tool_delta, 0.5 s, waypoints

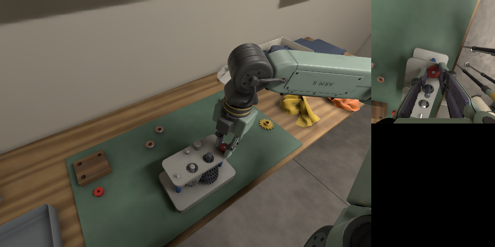R 116 427 294, 0 100 0, 73 0 -69, 26. Base. Camera 1421, 1 75 66, 100 -1 0

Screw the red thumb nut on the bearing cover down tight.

R500500500500500541515 B500500500
